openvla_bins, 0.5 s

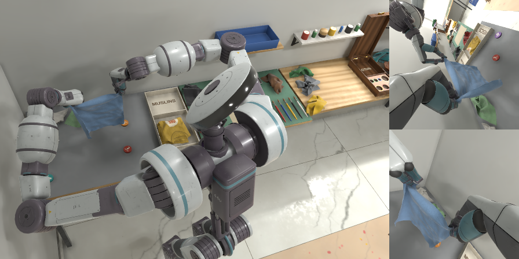R -357 -183 1616, -11 61 78, -67 -63 39, 0, tips 21 53 152, 30 65 156, 6 55 152. L -568 -124 1545, -39 7 92, -86 32 -39, 0, tips 18 -51 153, 30 -61 154, 6 -58 153. Base. Camera 1531, 10 -61 -78

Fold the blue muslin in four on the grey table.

131 128 129 128 128 128 0 128 128 128 128 128 128 128 128 128 127 128 128 141 136 191 0 128 128 128 128 128 128 128 128 128 128 128 128
